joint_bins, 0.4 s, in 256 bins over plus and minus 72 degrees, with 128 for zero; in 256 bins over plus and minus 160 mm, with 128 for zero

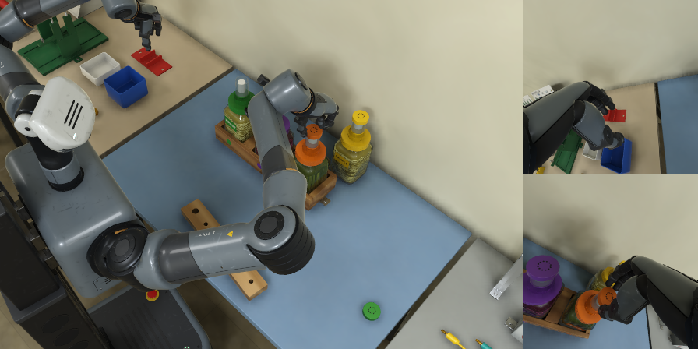R joints 113 68 -95 114 80 -66 73, 606 -101 249, -1 -1 -100, 100 1 -1, 38, tips 17 19 123, 26 72 125, 6 74 125, -13 40 61. L joints 142 124 -120 120 -108 92 -118, 442 411 252, 1 0 -100, -71 -71 -1, 48, tips 17 -14 124, 26 -78 125, 6 -79 125, -13 -40 66. Torso joints 549. Base. Camera -1 -706 1207, 35 47 -81, 81 -58 1

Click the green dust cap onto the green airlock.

129 128 129 127 129 127 128 126 128 126 128 129 133 128 128 131 128 128 128 131 128 128 128 128 128 128 128 126 128 128 128 128 128 128 128 128 128 128 128 128 128 128 128 128
